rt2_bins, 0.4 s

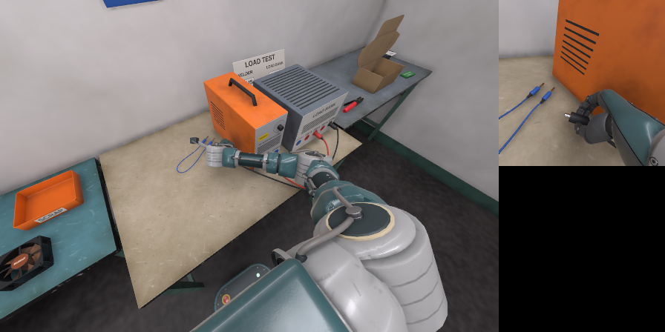R 621 -202 53, 35 9 -93, 51 -85 11, 16, tips 15 39 123, 23 69 125, 6 71 125, -10 43 56, -22 42 51. Base. Head -32 55. Camera 116 -42 679, 49 -31 -82, -53 -85 0

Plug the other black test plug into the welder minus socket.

0 90 132 177 169 149 141 252 128 128 128 128 128 128 128 128 128 128 128 128 128 128 128 128 128 128 128 128
